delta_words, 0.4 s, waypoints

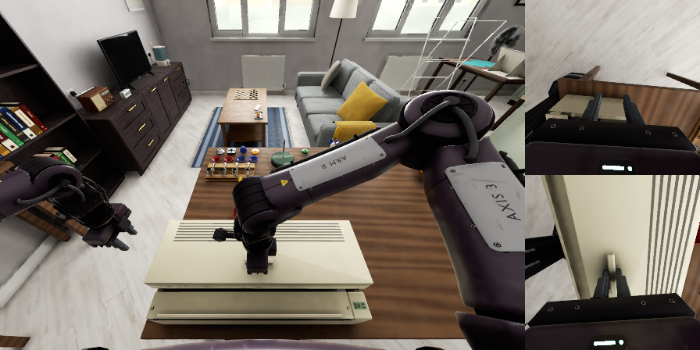R -10 527 178, 1 100 -1, 0 1 100, 12. L -423 540 247, 0 100 0, -1 0 100, 40. Base. Head 0 45. Camera 752, 0 71 70, 100 0 0

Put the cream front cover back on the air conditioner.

R right 2 up 1 away 1 tipaway 0 close 12 L right 2 up 1 tipaway 0 B500500500
